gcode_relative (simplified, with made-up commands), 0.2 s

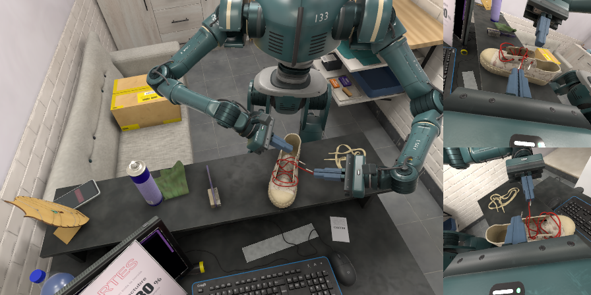R 432 4 122, 4 84 -54, 99 -8 -6, 0. L 480 99 78, -13 -95 -29, -99 9 14, 1. Base. Camera 951 -30 785, -59 -19 -79, -20 98 -9

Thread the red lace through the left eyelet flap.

T1 G91 G1 X1.7 Y0.6 Z-5.3 A-6.1 B3.7 C-0.1 S0.0
T2 G91 G1 X0.0 Y0.0 Z0.0 A0.0 B0.0 C0.0 S0.0
